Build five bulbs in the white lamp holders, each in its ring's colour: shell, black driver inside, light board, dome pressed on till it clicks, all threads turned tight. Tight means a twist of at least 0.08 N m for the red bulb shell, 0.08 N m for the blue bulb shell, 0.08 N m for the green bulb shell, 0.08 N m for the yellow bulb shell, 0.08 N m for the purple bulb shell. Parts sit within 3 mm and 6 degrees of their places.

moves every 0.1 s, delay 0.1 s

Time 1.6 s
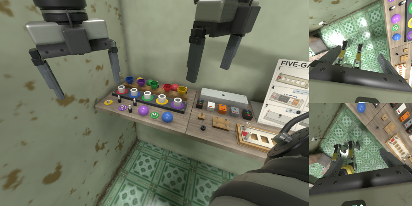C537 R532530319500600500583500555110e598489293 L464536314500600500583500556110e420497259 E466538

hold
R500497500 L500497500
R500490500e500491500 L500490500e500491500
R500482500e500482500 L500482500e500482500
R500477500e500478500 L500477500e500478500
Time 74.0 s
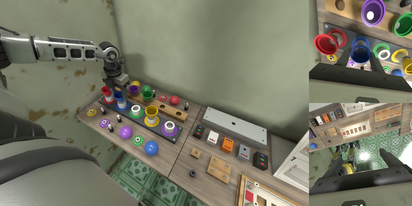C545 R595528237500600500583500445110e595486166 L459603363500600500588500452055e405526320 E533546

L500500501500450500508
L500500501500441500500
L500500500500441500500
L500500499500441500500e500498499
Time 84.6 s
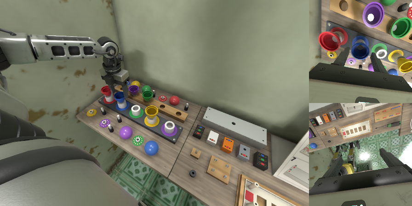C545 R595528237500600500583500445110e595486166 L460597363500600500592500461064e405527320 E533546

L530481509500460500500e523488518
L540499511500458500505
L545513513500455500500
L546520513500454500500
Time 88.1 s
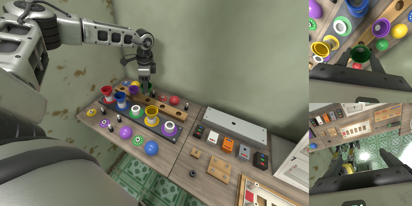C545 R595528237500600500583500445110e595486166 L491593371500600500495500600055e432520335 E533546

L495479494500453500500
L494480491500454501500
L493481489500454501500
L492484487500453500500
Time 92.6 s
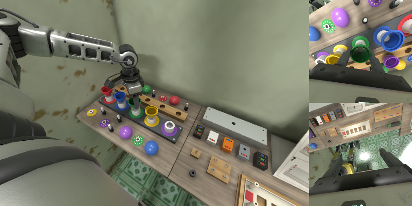C545 R595528237500600500583500445110e595486166 L478601351500600500472500596054e415522327 E533546

L500503500499560500500
L500503500500560500500e500499500
L499503500499560500500
L499503500499560500500
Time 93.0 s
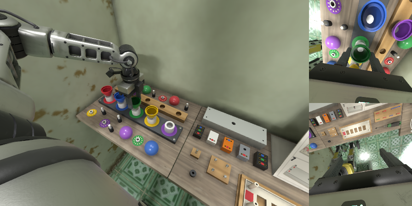C545 R595528237500600500583500445110e595486166 L478601351500600500557500582054e414523327 E533546

L499503500500560500500
L499503499500560500500
L499503500500560500500
L499503500500560500500
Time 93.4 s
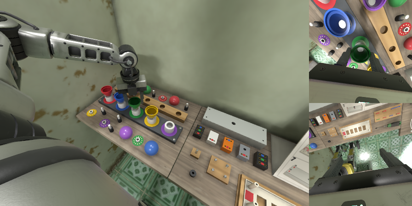C545 R595528237500600500583500445110e595486166 L478601351500600500600500507054e414524327 E533546

L499503500500560500500
L499503500500552500510
L499503500500511500508
L500501501500466500500e500498500
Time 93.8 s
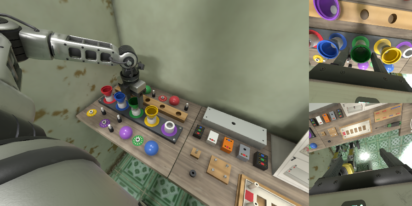C545 R595528237500600500583500445110e595486166 L478602351500600500577500436064e414525327 E533546

L501499500500445500500
L501499500500441500500
L500500500500440500500
L500500500500440500500e500499500
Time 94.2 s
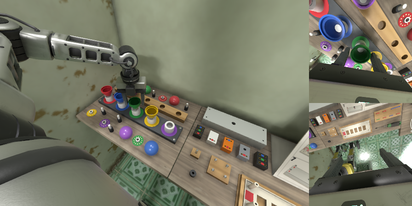C545 R595528237500600500583500445110e595486166 L478602351500600500599500511062e414525327 E533546

L500500500500441500500
L500500500500441500500
L499501500500441500500
L500500500500441500500e501497500
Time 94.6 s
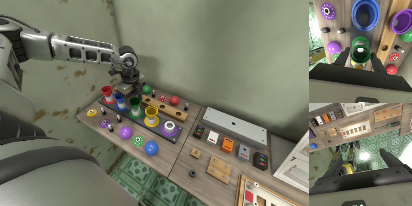C545 R595528237500600500583500445110e595486166 L478602351500600500554500584062e414525327 E533546

L501500500500440500500
L501499500500440500500
L499500500500441500500
L499501500500441500500
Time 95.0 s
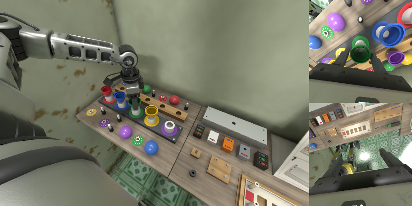C545 R595527237500600500583500445110e595486166 L478601351500600500468500595062e414524327 E533546

L500500500500440500500e502499501
L500500500500440500500
L500500500500441500500
L500500500500441500500
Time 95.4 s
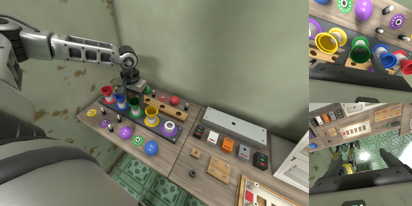C545 R595528237500600500583500445110e595486166 L478602351500600500406500534062e414525327 E533546

L500500500500441500500e500498500
L500500500500441500500
L501500500500441500500
L500501500500448500488
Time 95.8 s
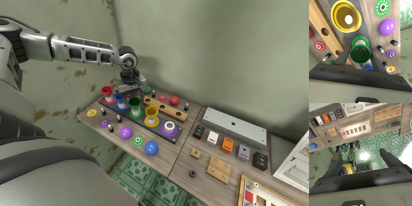C545 R595528237500600500583500445110e595486166 L478602351500600500414500449062e414525327 E533546

L500500500500490500500
L500500500500535500500e503498501
L500500500500555500500
L500500500500559500500
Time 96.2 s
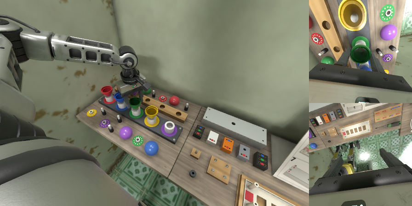C545 R595528237500600500583500445110e595486166 L478602351500600500412500453055e414525327 E533546

L499500500500560500500
L499500500500560500500e500498500
L499500500500559500500
L499500500500559500500
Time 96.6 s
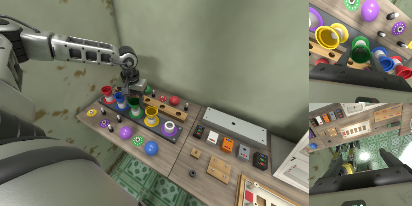C545 R595528237500600500583500445110e595486166 L478602351500600500408500539055e414526327 E533546

L499500500500559500500
L499500500500559500500e501498500
L499500500500559500500
L499500500500560500500
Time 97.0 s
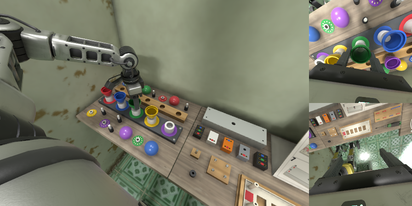C545 R595528237500600500583500445110e595486166 L478602351500600500473500596055e414525327 E533546

L499500500500560500500
L499500500500559500500e500498500
L499500500500559500500
L499500500500559500500
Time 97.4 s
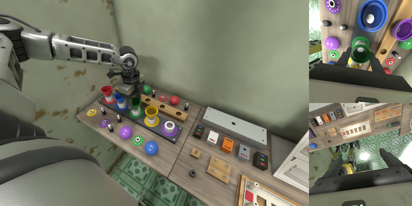C545 R595528237500600500583500445110e595486166 L478602351500600500558500581055e414525327 E533546

L499500500500559500500
L499500501500560500500e501497500
L499500501500560500500
L499500501500559500500
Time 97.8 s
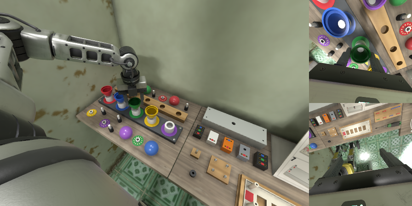C545 R595527237500600500583500445110e595486166 L478602351500600500600500505055e414524327 E533546

L499500501500559500500
L499500501500555500500
L500500500500535500500
hold
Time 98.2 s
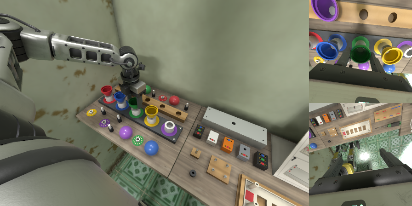C545 R595527237500600500583500445110e595486166 L478602351500600500572500431055e414525327 E533546

hold
hold
L500500500500475500510e500495500
L500500500500451500508
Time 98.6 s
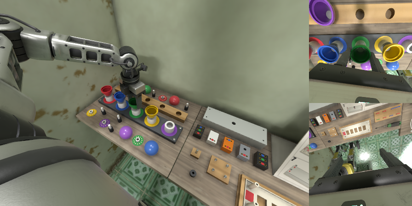C545 R595527237500600500583500445110e595486166 L478602351500600500572500431055e414525327 E533546

L500500501500442500500
L500500500500441500500
L499500500500440500500
L500500500500440500500e500499500
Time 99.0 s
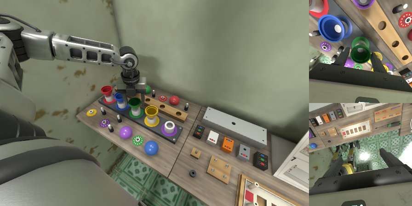C545 R595528237500600500583500445110e595486166 L478602351500600500599500511063e414525327 E533546

L500500500500441500500
L500500500500441500500
L500500500500440500500e498499499
L500500500500440500500
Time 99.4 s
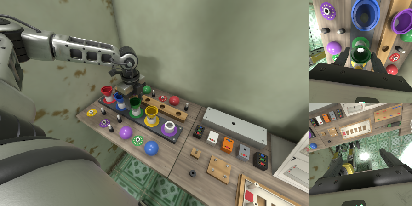C545 R595528237500600500583500445110e595486166 L478602351500600500554501584063e414525327 E533546

L501500500500441500500
L500500500500441500500
L500500500500441500500e501497500
L500500500500441500500
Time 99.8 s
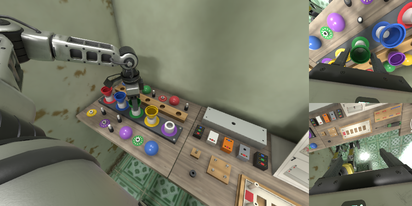C545 R595528237500600500583500445110e595486166 L478602351500600499468501595063e414526327 E533546

L500499500500441500500
L499500499500440501500
L500500500500440501500
L501500500500441500500e502499501
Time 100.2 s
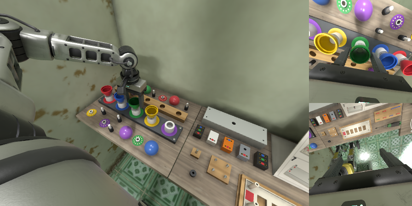C545 R595527237500600500583500445110e595486166 L478602351500600500406500534063e414525327 E533546

L500500500500441500500
L500500500500441500500
L500501500500440500500
L500500500500448501487e502498501
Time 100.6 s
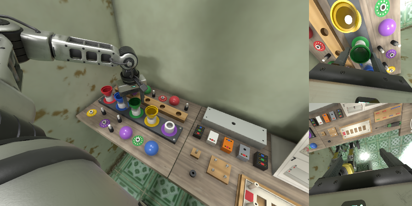C545 R595528237500600500583500445110e595486166 L478602351500600500414500449063e414525327 E533546

L500500500500490500500
L500500500500535500500
L500500500500556500500
L500500500500559500500
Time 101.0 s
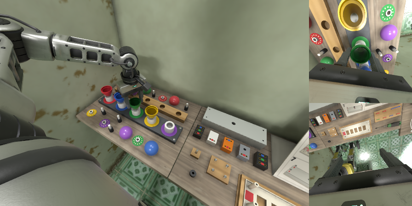C545 R595528237500600500583500445110e595486166 L478602351500600500412500453055e414525327 E533546

L500500500500559500500e500498500
L499500500500560499500
L499500500500560499500
L499500500500559500500e501497500
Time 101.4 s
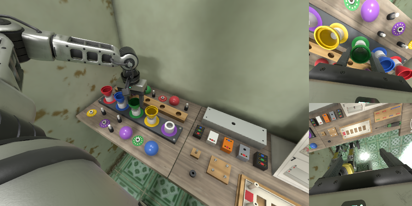C545 R595528237500600500583500445110e595486166 L478603351500600500408500539055e414525327 E533546

L499500500500559500500
L499500500500559500500
L499500500499559500500
L499500500499560500500
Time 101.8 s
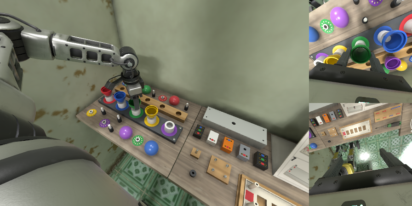C545 R595527237500600500583500445110e595486166 L478602351500600500473500596055e414525327 E533546

L499500500499560500500e500499500
L499500500499559500500
L499500500499559500500
L499500500499559500500e500499500
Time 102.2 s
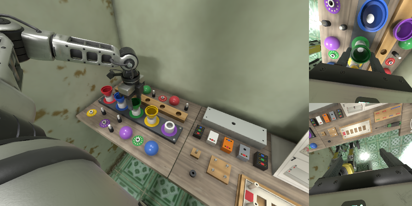C545 R595528237500600500583500445110e595486166 L479603351500600500558500581055e414525327 E533546

L499500500500559500500
L499500501500560500500
L499500501500560500500
L499500501500559500500e500497500
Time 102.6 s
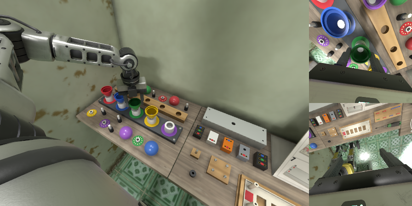C545 R595528237500600500583500445110e595486166 L478603351500600500600500505055e414525327 E533546

L499500501500559500500
L499500501500555500500
L500500501500535500500
hold
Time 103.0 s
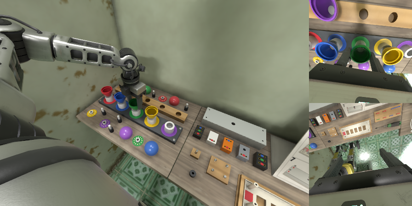C545 R595528237500600500583500445110e595486166 L478604351500600500572500431055e414525327 E533546

L500500500500502500500
hold
L500500501500496500510
L500500501500475500508
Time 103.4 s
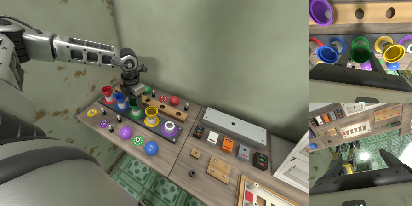C545 R595528237500600500583500445110e595486166 L478604351500600500569500428055e414526327 E533546

L500500500500453500500e501497500
L499500499500443500500
L500499500500441500500
L500500500500440500500
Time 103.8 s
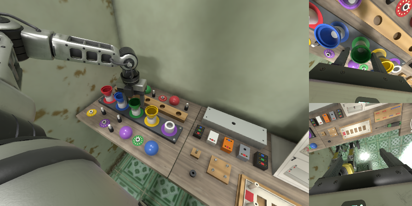C545 R595528237500600500583500445110e595486166 L478603351500600500599500488063e414524327 E533546

L500500500500440500500
L500500499500441500500e501497500
L500500500500441500500
L501500500500441500500
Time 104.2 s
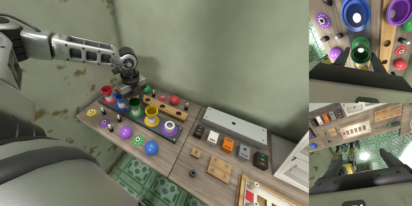C545 R595527237500600500583500445110e595486166 L478602351500600500571500570063e414524327 E533546

L500500500500440500500
L500500500500440500500
L500500500500441500500
L500500500500441501500e501499501
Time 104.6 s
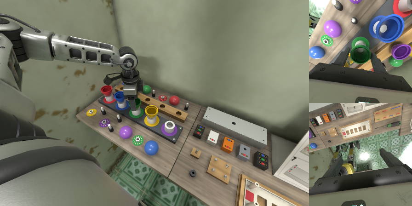C545 R595527237500600500583500445110e595486166 L478602351500600500490500599063e414525327 E533546

L500500500500440500500
L500500500500441500500
L499501500500441500500e501498500
L500500501500440500500
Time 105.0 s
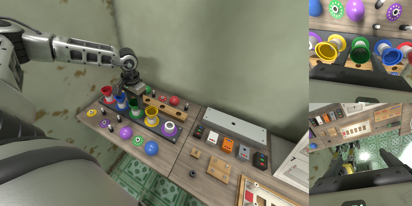C545 R595528237500600500583500445110e595486166 L478603351500600500416500555063e414526327 E533546

L501499500500441500500
L500500499500441500500
L500500500500441500500
L500500500500440500500e500498500
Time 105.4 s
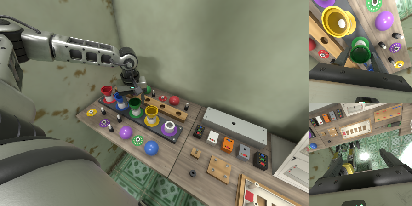C545 R595527237500600500583500445110e595486166 L478603351500600500405500469063e414525327 E533546

L500500500500448500488
L500500500500490500500
L500501500500535500500
L499501500500556500500
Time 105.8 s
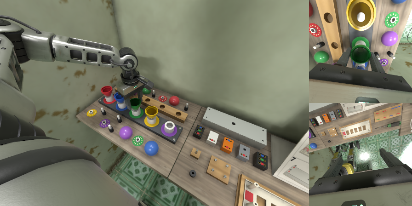C545 R595528237500600500583500445110e595486166 L478603351500600500424500435054e414526327 E533546

L499501500500559500500e501497500
L499501500500559500500
L499501500500560500500
L499501500500560500500
